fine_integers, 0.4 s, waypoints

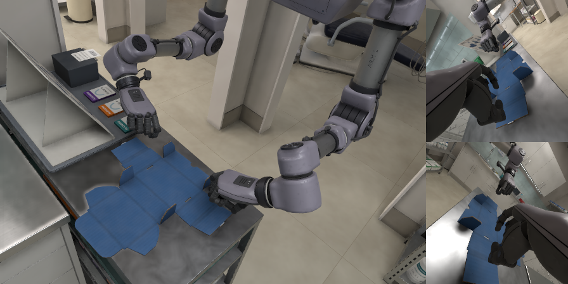R 409 -142 72, 20 25 -95, 13 95 28, 13, tips 16 26 108, 23 66 110, 5 43 74, -11 40 66, -27 38 59. L 413 149 72, 17 -26 -95, -12 95 -28, 13, tips 16 -27 108, 23 -67 110, 5 -43 74, -11 -40 66, -27 -38 59. Base. Camera 828 378 697, -61 -41 -68, -66 73 15
40882,-14246,7203,2252,29267,3950,1339,1582,2649,10840,2265,6647,10992,500,4330,7415,-1126,3966,6617,-2704,3759,5948,41327,14941,7171,-2205,29554,-4072,1326,1594,-2691,10848,2271,-6691,10956,500,-4345,7449,-1130,-4016,6644,-2704,-3759,5921,0,0,0

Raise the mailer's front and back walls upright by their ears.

37082,-9511,8894,-222,25140,3900,1256,1588,2692,10854,2262,6689,10923,500,4330,7407,-1116,3967,6609,-2668,3749,5998,47094,10114,9360,-2068,33064,-3824,1353,1599,-2685,10864,2274,-6629,10952,500,-4343,7508,-1132,-4015,6653,-2703,-3760,5914,-3,24,-1
